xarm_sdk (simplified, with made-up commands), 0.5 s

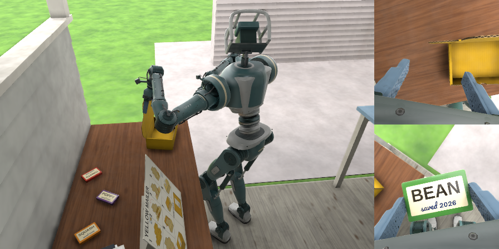R 373 -13 933, 41 8 -91, 18 -98 0, 93. L 293 439 1086, 14 20 -97, 43 -89 -12, 80. Base. Camera -792 1163 1839, 61 -56 -56, -68 -73 0
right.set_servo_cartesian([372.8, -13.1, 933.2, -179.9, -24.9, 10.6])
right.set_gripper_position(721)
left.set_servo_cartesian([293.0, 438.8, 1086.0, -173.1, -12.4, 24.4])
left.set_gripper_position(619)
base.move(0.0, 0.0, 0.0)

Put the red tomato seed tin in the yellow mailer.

right.set_servo_cartesian([372.8, -13.0, 933.3, -179.9, -24.9, 10.6])
right.set_gripper_position(645)
left.set_servo_cartesian([304.7, 562.2, 1059.4, -170.9, -19.6, 41.6])
